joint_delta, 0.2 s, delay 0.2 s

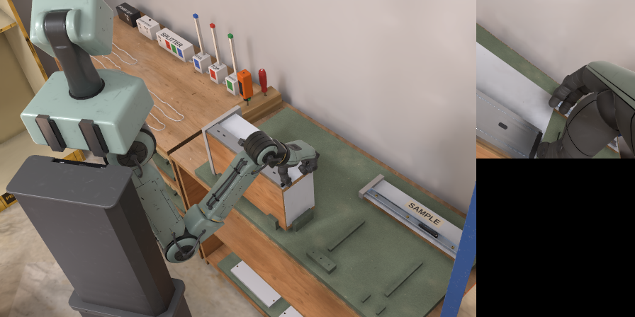R joints 48 0 133 9 -93 -10, 413 -292 1020, 4 -3 -100, 83 -56 5, 57, tips 18 18 148, 31 94 150, 8 95 150, -14 48 79. Torso joints 734. Base. Camera -665 -580 2252, 64 28 -71, 27 -95 -13

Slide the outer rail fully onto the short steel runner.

R506499499505500496500t502500501i500500500m500499499r500500500 B500500500
